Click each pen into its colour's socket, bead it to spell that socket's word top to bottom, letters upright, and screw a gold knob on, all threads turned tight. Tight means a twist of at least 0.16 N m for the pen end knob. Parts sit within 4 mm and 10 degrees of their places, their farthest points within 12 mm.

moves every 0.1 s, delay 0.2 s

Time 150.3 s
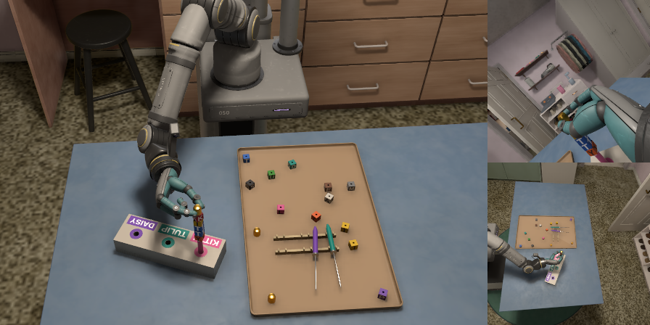C546 R477704422579504438438499421003t511528604i513551605m505537559e478657524

R508501505501554500500
R509501504501555500500
R509500502500557500500m500500498e539515486
R509501501500557499500
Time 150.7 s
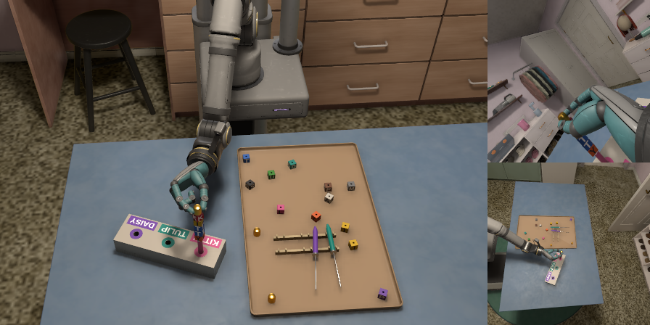C546 R478704422532504405405499468003t512529604i513551605m505537556e492650528

R509502501501555499500
R507502501501545498500t504509497m500501498
R505502501501532499500
R502502502500514499500
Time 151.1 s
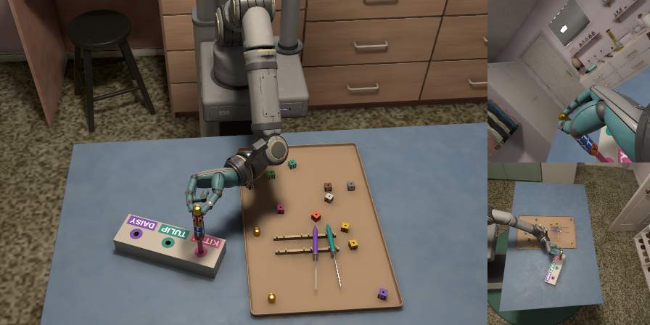C546 R478704422474504404403499526003t511529604i513551605m505537554e504657522

R499501502500497500500t502507498i501492498
R496500502500478500500t500502499i500497499
R494500502500463500500t499500500i500501500m500500501
R492500502500452500500t500499500i500501500
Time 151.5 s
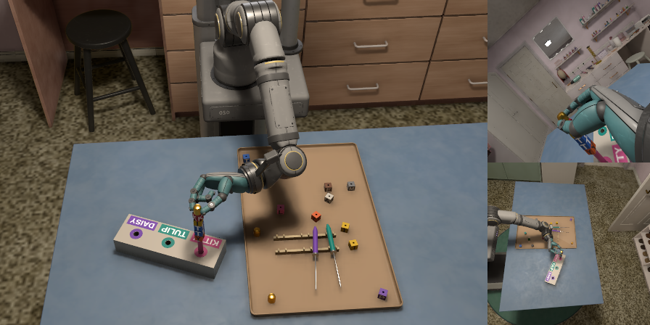C546 R479705422463505407407500537004t512528604i513551606m505538553e507662519

R492502502501446500500t500498500i500502500
R491505502502445499500t501498500i500502500
R492506501503446499500t501497500
R492506500503446500500i500502500m500500501
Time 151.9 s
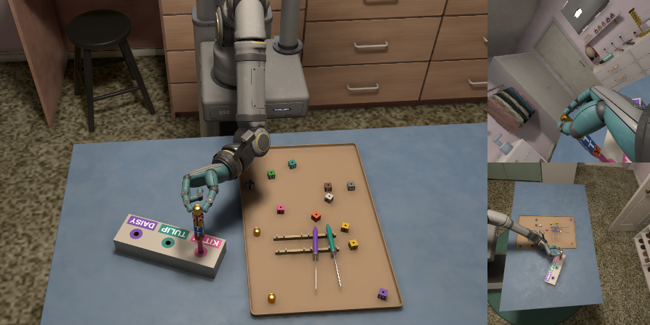C546 R478703422509503400400499491007t512526604i513554606m505538554e501653525

R492505499502446500500m500501503
R492504497501445500500m500499505
R492504496501443500500m500499503
R493505495502443500500t500499501m500500502
